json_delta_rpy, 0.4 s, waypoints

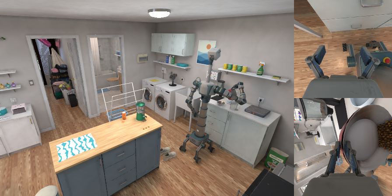R 496 -178 1260, 37 65 -67, -18 -65 -73, 16. L 208 224 580, 58 -7 -81, -13 -99 -1, 96. Base. Camera -2212 -1327 2173, 55 74 -39, 80 -59 0

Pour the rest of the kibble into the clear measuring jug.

{"right": {"position": {"x": 1.9, "y": -2.1, "z": -4.7}, "rotation": {"roll": 0.7, "pitch": 0.2, "yaw": -0.5}, "grip": 0.00}, "left": {"position": {"x": -0.2, "y": -0.3, "z": 0.1}, "rotation": {"roll": -0.1, "pitch": 0.0, "yaw": 0.0}}, "base": {"forward": 0.0, "left": -0.1, "turn_left": 0.0}}
